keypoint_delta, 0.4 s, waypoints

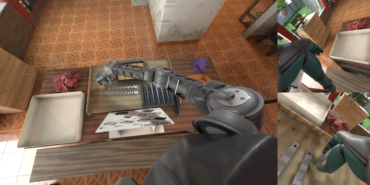R -287 751 384, 1 100 0, -100 1 -4, 20, tips 15 22 124, 15 71 125, 6 43 74, -10 40 66. L -507 336 -254, 0 100 0, 77 0 -64, 96, tips 15 12 123, 21 -106 124, 4 -106 125, -13 -107 122. Base. Head -50 68. Camera 1658, 0 93 37, 100 0 0

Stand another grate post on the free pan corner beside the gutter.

R501500500481501501518501502t500513500i500488500m500500500r500500499 L500500500
